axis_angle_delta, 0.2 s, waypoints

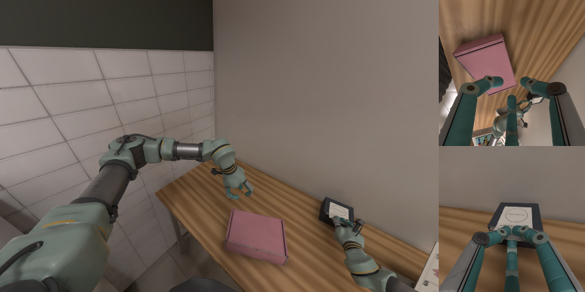R 673 -325 884, 95 -6 -30, -21 -82 -52, 3, tips 0 -10 148, 9 4 148, -8 5 149. L 535 108 1035, 22 -30 -93, 91 40 9, 35, tips 0 25 147, 22 -13 147, -22 -13 147. Base. Camera 109 33 1524, 79 32 -52, 38 -93 0

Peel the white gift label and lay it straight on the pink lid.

right position: 0.1 0.0 0.0; rotation: 0.95 0.18 -0.26 0.5; gripper: 0.0; thumb: 0.0 0.7 -0.4; index: -0.9 -0.4 -0.6; middle: 1.0 -0.6 -0.7
left position: 0.0 0.0 -0.1; gripper: 3.5; thumb: 0.0 -0.1 0.0; index: 0.0 0.0 0.0; middle: 0.0 0.0 0.0
base: 0.0 0.0 0.0
